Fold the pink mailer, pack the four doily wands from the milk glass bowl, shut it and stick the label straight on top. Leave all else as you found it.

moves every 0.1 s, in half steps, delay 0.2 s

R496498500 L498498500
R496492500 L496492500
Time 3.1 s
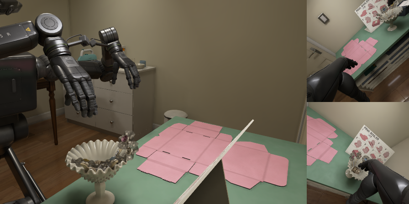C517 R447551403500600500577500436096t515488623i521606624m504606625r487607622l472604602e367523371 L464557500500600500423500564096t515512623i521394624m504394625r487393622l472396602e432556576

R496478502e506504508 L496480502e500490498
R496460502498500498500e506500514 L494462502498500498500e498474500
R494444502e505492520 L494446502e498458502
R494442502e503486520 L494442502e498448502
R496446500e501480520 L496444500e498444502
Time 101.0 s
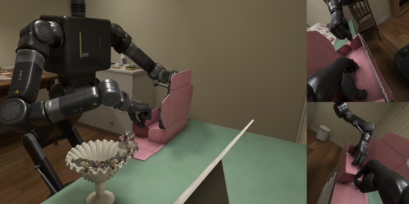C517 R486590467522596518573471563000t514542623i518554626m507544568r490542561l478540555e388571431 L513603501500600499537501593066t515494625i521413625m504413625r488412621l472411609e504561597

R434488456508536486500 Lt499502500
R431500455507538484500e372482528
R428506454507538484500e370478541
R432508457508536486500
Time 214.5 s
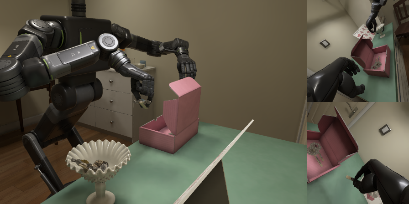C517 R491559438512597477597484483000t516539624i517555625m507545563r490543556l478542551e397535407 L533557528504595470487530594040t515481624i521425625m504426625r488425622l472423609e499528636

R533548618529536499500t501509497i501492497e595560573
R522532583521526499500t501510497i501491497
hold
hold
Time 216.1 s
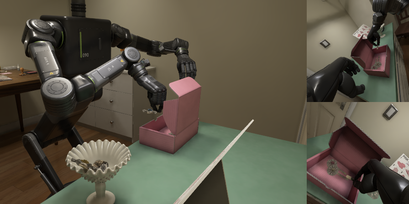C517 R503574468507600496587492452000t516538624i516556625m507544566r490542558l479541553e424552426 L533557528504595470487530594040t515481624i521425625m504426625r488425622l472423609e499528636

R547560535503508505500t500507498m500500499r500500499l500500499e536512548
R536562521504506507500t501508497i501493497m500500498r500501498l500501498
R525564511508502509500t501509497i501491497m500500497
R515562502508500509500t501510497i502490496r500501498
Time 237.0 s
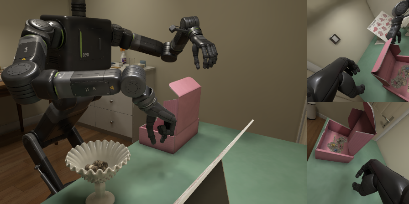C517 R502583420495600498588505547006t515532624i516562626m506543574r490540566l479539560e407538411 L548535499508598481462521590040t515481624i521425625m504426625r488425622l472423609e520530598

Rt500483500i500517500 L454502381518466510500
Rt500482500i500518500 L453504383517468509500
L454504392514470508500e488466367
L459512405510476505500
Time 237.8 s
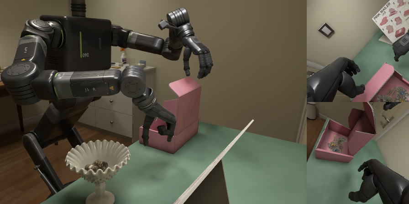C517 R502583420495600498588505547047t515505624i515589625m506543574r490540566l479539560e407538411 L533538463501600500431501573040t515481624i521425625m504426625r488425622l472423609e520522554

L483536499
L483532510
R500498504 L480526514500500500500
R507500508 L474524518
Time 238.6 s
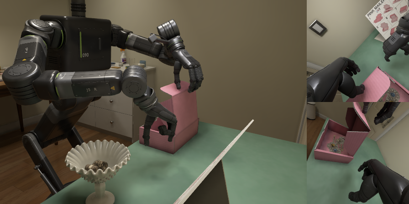C517 R503584421495600498588505547047t515504624i515589625m506543574r490540566l479539560e409538411 L525550460501600500430501572040t514480624i521425625m504426625r488425622l472423609e517529551

R551520558497502499500 L457526533488496488500t502500500
R542516559 L455528534486498485500
R534510561 L454532532484496482500
R522508557 L456534531481496481500
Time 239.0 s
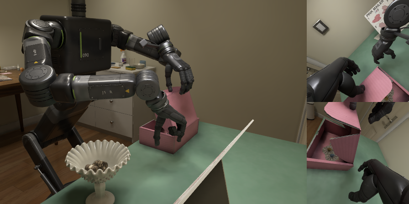C517 R512588430495600498588506547047t515504624i515589625m506543574r490540566l479539560e417541416 L518553465505600495429507570040t514481625i521425625m504426625r488425622l472423609e518533557

R511508549e516504511 L458536530481496481500
R500506535 L461538528481498481500
R496502521 L463538524484498482500
L465540523484498482500
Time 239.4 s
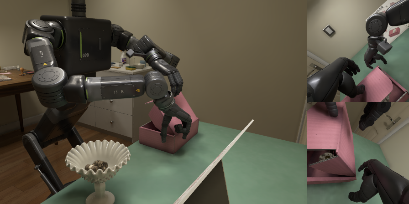C517 R517590440495600497588506546047t515504624i515589625m506543574r490540566l479539560e423543419 L510559470517597484429523567040t515481624i521425625m504426625r488425622l472423609e517541563

L468540521484496482500
L470544520482498483500
L475540517482500483500e485532525
L482528513e491518520
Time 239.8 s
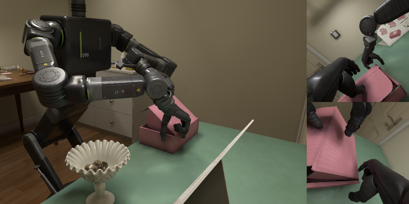C517 R517591443495600497588506546047t515504624i515589625m506543574r490540566l479539560e423543419 L504566474529592475432539562040t515481624i521425625m504426625r488425622l472423609e514549568

Lt501500500
L498502501499500498500
hold
hold
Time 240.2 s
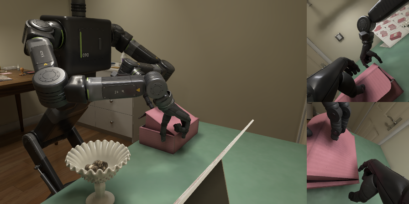C517 R517591443495600497588506546047t515504624i515589625m506543574r490540566l479539560e423543419 L501571476536588468435548559040t516481624i521425625m504426625r488425622l472423609e512553571

hold
L499498503
hold
R498496504
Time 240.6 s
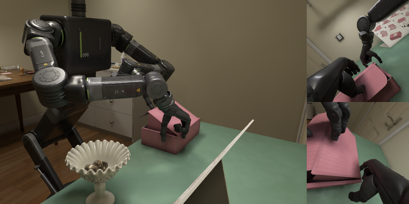C517 R517591443495600497588506546047t515504624i515589625m506543574r490540566l479539560e423543420 L501572476536587468435548559040t516481624i521425625m504426625r488425622l472423609e511553571

Lt499500500
Ri501500501
hold
Ri501499501
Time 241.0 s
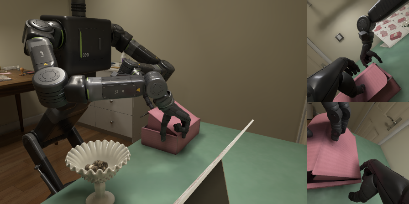C517 R517591443495600497588506546047t515504624i514590625m506543574r490540566l479539560e422543419 L501572476536587468435549559040t516480624i521425625m504426625r488425622l472423609e512553571

Lt499501500
R495498503 L503504501495500496500
R491498505i501498500 L508512498490500487500
R490498506 L513518494485500483500
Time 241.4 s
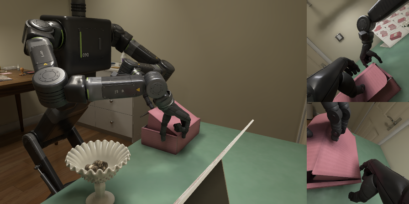C517 R517591443495600497588506546047t515504624i515590626m506543574r490540566l479539560e422543419 L501572476536587468435549559040t515481624i521425625m504426625r488425622l472423609e512553571

L516518492486500485500
L515522493489500490500t500497500
Ri502497499 L508526498
R499498505 L503530501499500498500t500495500
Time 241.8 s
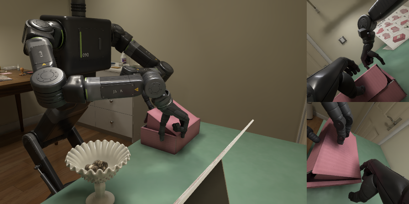C517 R516591443495600497589506546048t515504624i514591626m506543574r490540566l479539560e421543419 L503574474543581461440558555043t514484624i521425625m504426625r488425622l472423609e510555574

L499530503503500501500e497506502
L498528501506500506500t501494500e501500497
Ri503497501 L500520500512500512500t501493500
L502512499511500514500
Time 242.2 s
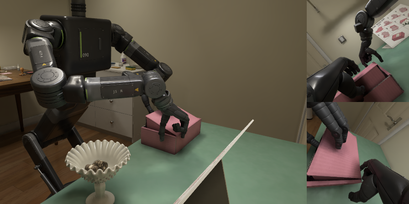C517 R516591443495600497589506546047t515504624i514590624m506543574r490540566l479539560e421543419 L503580474544581461440558555043t514484625i521425625m504426625r488425622l472423609e509557575

Ri503496501 L503504498508500509500t502493500
Ri503496501
L502498499
hold
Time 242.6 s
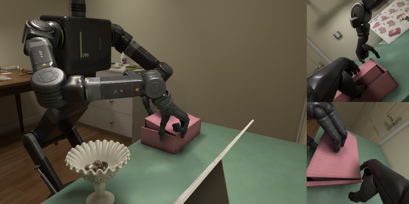C517 R516591443495600497589506546047t515504624i515590625m506543574r490540566l479539560e421543419 L503583475537587467436550558041t514482625i521425625m504426625r488425622l472423609e510556574

Rt500503500i501494500 L502498499500500500500t503496499i500498500m500497500r500498500l500497500
Rt500509500i500490500 L501502497503500505500t503502499i500492500m500492500r500492500l501494500
Rt500512500i500487500 L498504497508500509500t503510500i500487500m500487500r500487500l500487499
Rt500512500i501487500 L497506495510500513500t502516500i500485500m500485500r500485500l500487498
R497494502t500510500i502488500 L493508497513500513500t502518500
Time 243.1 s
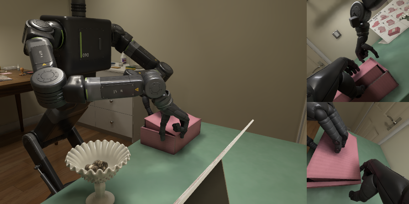C517 R516591443495600497589506546040t515509624i514585625m506543574r490540566l479539560e421543419 L503583474535588468435547559047t515483624i521421625m504421625r488420622l472419609e510556574

R496474486t500509500i501493500 L493510500514500515500t501515499
R494448466502500499500t500496500i500495500 L495508503516500518500
R485428448501506495500t500497500i500498500 L494506506516500518500t499500500
R475424438501512490500t501503499i501495499r500500499l500500499 L494504506516500518500t498496501
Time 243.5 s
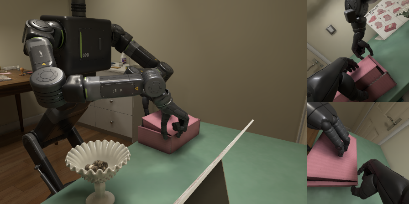C517 R516588442495600497588506546022t515522624i515573625m506543574r490540566l479539560e421542419 L502585474527593476431536563078t517501624i521408625m504408625r488408622l472408608e510555571

R461422423503524482500t500503500i500498500r499500500 L494508506516500516500i500501500e506488487
R447418413503534475500t500505500i500498500r499500500 L496508505516500516500m500503500e506488487
R438416404504542467500t500501500r500500501 L496510505515500517500e504490488
R434412402504546465500t500506499i500495499m500500499r500500499 L495510503514500515500m500504500
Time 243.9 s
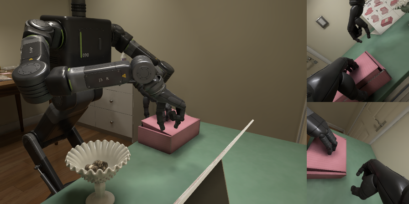C517 R511574429504600499593497537020t515521624i515570625m506543574r490540566l479539559e414538413 L501586475516598486428521566077t515499625i521407625m504405625r488408622l472408608e511554569

R434412402506546464500t499500500i500501500m500500501r501500500 L496508505513500513500m500504500
R435414404504546465500t500504500i500497500m500501500r500500499e381464485 L498506504510500513500m500504500
R432424406503544466500t500500501i500502501m500500501r500500501l500500501 L499506505508500509500m500504501
R427436406501540467500t500502500i500497500r499500500l501500500 L499504505506500506500m500505501
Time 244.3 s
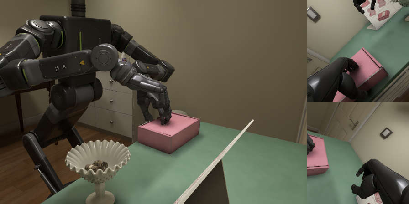C517 R499558410526596497596474508017t515524624i515569625m506543574r490540566l479539559e390533406 L500588476507600495426509567076t515499625i521408625m504406625r488408622l472408608e511552567

R418454407500536469500t500499500i500501500r500500501l500500501 L499484505
R412470408499532471500 L501458506502502503500m500507501
R405488408495526473500 L515440514499510503500m500504500
R405502415494522475500 L529442525498520501500m500499500
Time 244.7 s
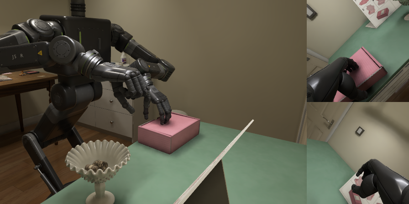C517 R485546391545589489587454483015t515525624i515568625m506543574r490540566l479539560e368526406 L499586476504600498426504567075t515499625i521408625m504409625r488408622l472408608e512551566

R426506439495514484500 L530464526499520498500m500497500
R457506467498508492500 L524482521499516498500m500497500
R478504483498504497500 L518494515498512501500
R482504485498504497500 L517496513498512501500
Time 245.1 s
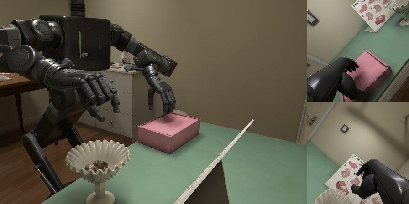C517 R470546377555581480577442474017t515524624i515569625m506543574r490540567l478539560e350513410 L503577480504600497434505575075t515499625i521408625m504409626r488408622l472408608e515546572

R482502485 L515496514498512501500
R480502486498502497500 L515496514500510500500
R480502486498502497500 L515494514500510500500
R480502486497504495500 L515496514499510498500e508484525
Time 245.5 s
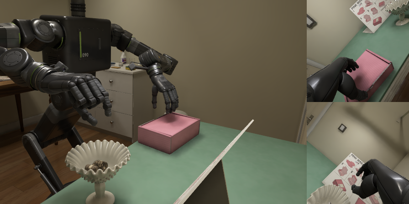C517 R466547373556580478575440473017t515524624i515569625m506543574r490540567l478539560e348509411 L507577482503600496440505580075t515499625i521408625m504408625r488408622l472408608e517545577

R480502486 L515496514497512499500e507484526
R480502486497504495500 L516496516498512501500
R477504486500504496500 L515494514498512501500
R481504488500504496500 L514496515500510500500
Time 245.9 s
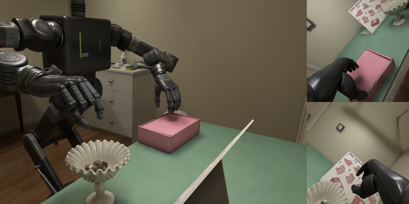C517 R463548370558578476573438473017t515524624i516569625m506543574r490540567l478539560e346507412 L510576484503600495446506584075t515499625i521408625m504408625r488408622l472408608e518542582

R484502489 L512496512499508498500
R486502492498502497500 L511496510499508498500
R487502494498502497500 L510496508498508501500
R488502491497502495500 L511498510500508500500
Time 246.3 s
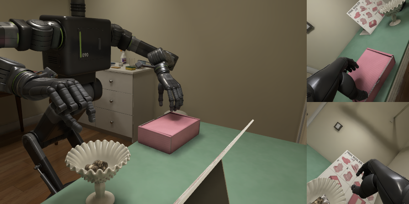C517 R459549367558577475572436471017t515524624i516569625m506543574r490540567l478539560e344508414 L512576486503600495451506587075t515499625i521408625m504408625r488408622l472408608e518540587

R488500491 L512498512500506500500
R488500491 L511498510500506500500
R482500490498500497500 L511498510498506501500
R478498487498502497500e482536513 L511496510498508501500e498498508
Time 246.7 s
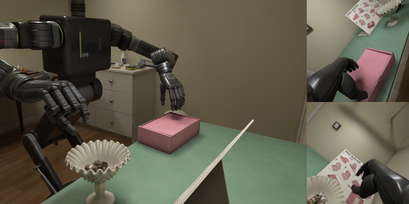C517 R457549365559576473570435471017t515524624i515569625m506543574r490540567l478539560e342510415 L514576488503600494456506589075t515499625i521408625m504408625r488408622l472408608e518539589

R482500490e485550514 L511498510500508500500e502492515
R495502496500500496500e493552511 L511496510499508498500
R498504497e498542508 L511498510499506498500
R495502496501502497500e497526507 L511498510498506501500
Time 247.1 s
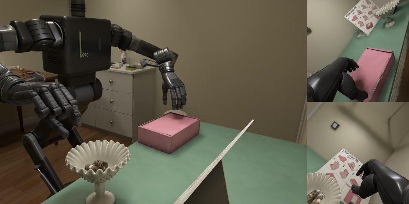C517 R453549363560575472569433471017t515524624i516569625m506543574r490540567l478539560e339516417 L516575489502600494460506592075t515499625i521408625m504408625r488408622l472408608e518538592

R490500495499502498500e495516508 L511498510498508501500
R489502493499502498500e494510506 L512498512500508500500
R489498493498502497500e494508506 L511494510500508500500
R488500491e494508506 L511496510500506500500
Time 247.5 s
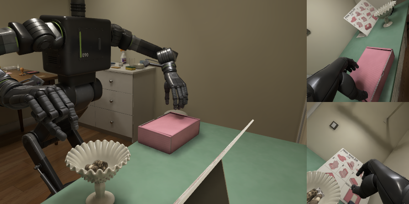C517 R452551361561574471567432470017t515524624i516569625m506543574r490540567l478539560e339521418 L518575491502600493465507593075t515499625i521408625m504408625r488408622l472408608e519537595

R487500489498502497500e493514509 L512496509498508501500
R479502485498504497500e492516510 L519496516499512498500
R470506478497506495500e489522513 L525496522499518498500
R463508473496506493500e488520514 L530494526497522499500
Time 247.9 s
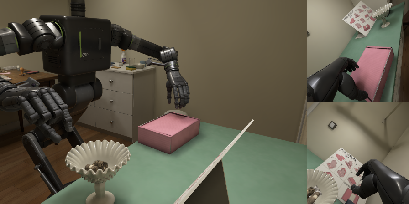C517 R450551359562572470565431470017t515524624i516569625m506543574r490540567l478539560e338523419 L520575492502600493470507595075t515499625i521408625m504408625r488408622l472408608e519535597

R463508473496506493500e490524515 L533492527497524499500
R462510472498506492500e491518512 L533494527498522501500
R465510472498504492500e493516511 L533494527498524501500
R463514473498504492500e491500508 L536494529497526499500
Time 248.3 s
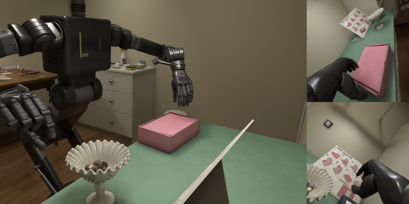C517 R443553354564569466561427469017t515524624i516569625m506543574r490540567l478539560e336527422 L525574497502600492484509598075t515499625i521408625m504408625r488408622l472408608e518532602

R461520474495504491500e494488501 L541492534497528499500
R460522473495506491500e495474496 L545494536499530498500
R461524474495506491500e502460487 L542494535497530499500
R461534477495506491500e513446476 L528494523497520499500
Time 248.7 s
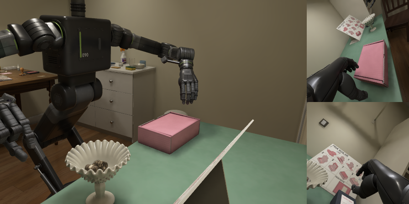C517 R436556349567564463556424469017t515524624i516569625m506543574r490540567l478539560e334528423 L532573502500600490501510600075t515499625i521408625m504408625r488408622l472408608e518530607

R460546480495504491500e525436468 L513498511
R459558483494504490500e547438458 L504500502500502500500
R461566489494504490500
R464578494494502490500
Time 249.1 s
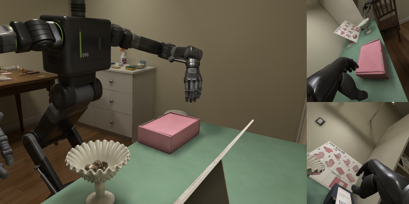C517 R428563344569559459551419470017t515524624i515569625m506543574r490540567l478539560e336518420 L537572506499599489512511599075t515499625i521408625m504408625r488408622l472408608e517530608

R463586497494500490500
R464588498494500490500
R474562499
R489530502
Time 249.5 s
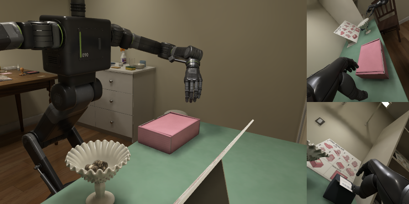C517 R421578342573552456545415473017t515524624i516569625m506543574r490540567l478539560e351512410 L537572506499599489512511599075t515499625i521408625m504408625r488408622l472408608e517530608

hold
R500496504500500500500
L499498503
hold
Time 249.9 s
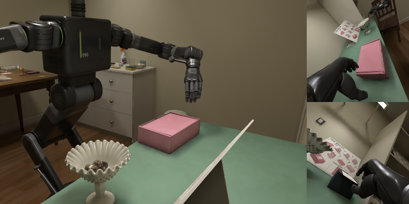C517 R418584342574550455543414474017t515524624i516569625m506543574r490540567l478539560e361518407 L537572506499599489512511599075t515499625i521408625m504408625r488408622l472408608e517530608

R501498502
R503498501
hold
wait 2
R516508492498500497500
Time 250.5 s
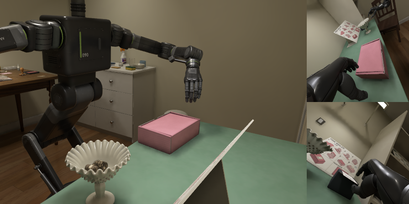C517 R418584342574550455543414474017t515524624i516569625m506543574r490540567l478539560e361518406 L537572506499599489512511599075t515499625i521408625m504408625r488408622l472408608e517530608

R532516483497500495500e540542492
R543518479497500495500e542544496
R538510477e523536500
R535502481e521524499
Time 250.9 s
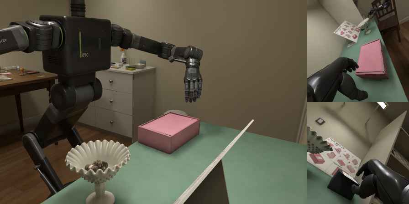C517 R421586341575549455541413475017t515524624i516569625m506543574r490540567l478539560e365521406 L537572506499599489512511599075t515499625i521408625m504408625r488408622l472408608e517530608

R532500483e516522500
R522498489
hold
hold
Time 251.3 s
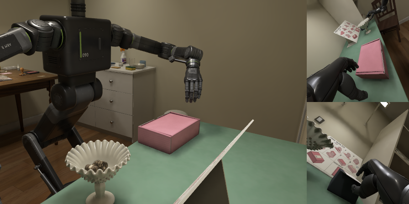C517 R428588336575548455540412475017t515524624i516569625m506543574r490540567l478539560e369526406 L537572506499599489512511599075t515499625i521408625m504408625r488408622l472408608e517530608

hold
hold
hold
R499496503
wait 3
Rt500505500i499496500
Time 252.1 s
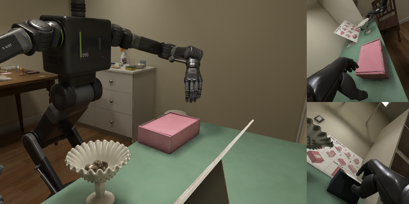C517 R429588335575548455541412475017t515524624i516569625m506543574r490540567l478539560e370527406 L537572506499599489512511599075t515499625i521408625m504408625r488408622l472408608e517530608

hold
Ri500496500
Rt500504500i501495500
Ri501495500
Rt500503500i500495500
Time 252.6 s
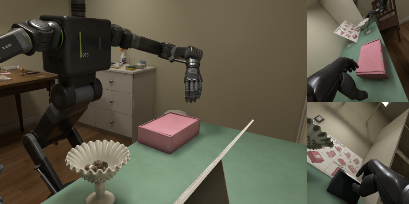C517 R429588335575548455541412475010t515529624i515565625m506543574r490540567l478539560e370527406 L537572506499599489512511599075t515499625i521408625m504408625r488408622l472408608e517530608

Rt500504500i500495500
Ri500495500
Rt500504500i501495500
Rt500504500i501495500
